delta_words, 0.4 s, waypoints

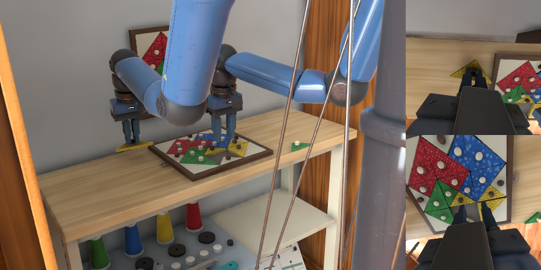R 36 433 1083, -3 100 5, 86 0 51, 36. L -226 425 1073, -6 99 13, 91 0 41, 12. Base. Camera 490, -2 37 93, 100 6 0

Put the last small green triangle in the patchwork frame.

R right 101 up 4 away 7 tipnear 2 cw 5 tipright 1 L right 146 up 5 near 11 cw 21 close 12 B500500500
